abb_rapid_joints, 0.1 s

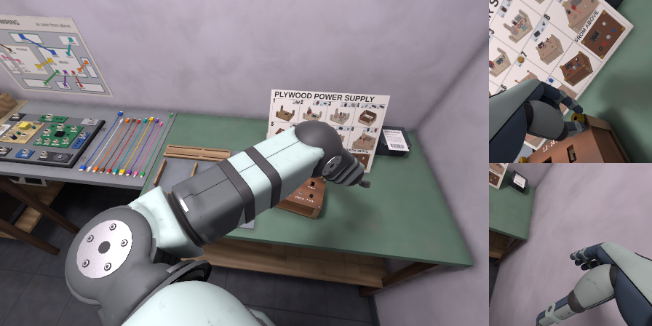R joints 166 -1 -85 100 -79 -37 -11, 331 -455 549, 0 0 -100, 100 0 0, 81, tips 13 -10 103, 18 89 104, 3 90 105, -11 90 102. L joints 99 -13 6 63 30 -7 35, 637 158 95, 0 0 -100, -84 -55 0, 2, tips 8 -29 105, 19 -48 106, 5 -38 59, -9 -35 51. Torso joints 839. Base. Head 43 52. Camera 109 49 765, 45 42 -79, 69 -73 0
T_ROB_R: MoveAbsJ [165.6,-1.4,-85.4,100.3,-78.6,-37.1,-11.0], vmax, fine, tool0;
T_ROB_R: g_MoveTo 80.6;
T_ROB_R: Set_thumb [12.5,-10.3,103.3];
T_ROB_R: Set_index [17.8,89.0,104.3];
T_ROB_R: Set_middle [3.3,89.6,105.3];
T_ROB_R: Set_ring [-10.5,89.9,102.2];
T_ROB_L: MoveAbsJ [99.2,-13.4,5.9,63.2,29.8,-6.6,35.0], vmax, fine, tool0;
T_ROB_L: g_MoveTo 1.8;
T_ROB_L: Set_thumb [8.4,-28.6,104.9];
T_ROB_L: Set_index [19.4,-48.0,105.7];
T_ROB_L: Set_middle [5.1,-38.0,58.9];
T_ROB_L: Set_ring [-8.6,-35.0,51.4];
Set_torso [838.6];
Set_base [0.0,0.0,0.0];
Set_head [43.3,51.9];

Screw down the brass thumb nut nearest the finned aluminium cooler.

T_ROB_R: MoveAbsJ [165.5,-1.5,-85.3,100.3,-78.6,-37.1,-10.9], vmax, fine, tool0;
T_ROB_L: MoveAbsJ [99.0,-13.3,5.8,63.0,29.7,-6.6,34.9], vmax, fine, tool0;
T_ROB_L: g_MoveTo 0.0;
T_ROB_L: Set_thumb [9.8,-41.8,101.8];
T_ROB_L: Set_index [18.7,-36.7,101.7];
T_ROB_L: Set_middle [5.1,-38.0,59.0];
T_ROB_L: Set_ring [-8.6,-34.9,50.8];
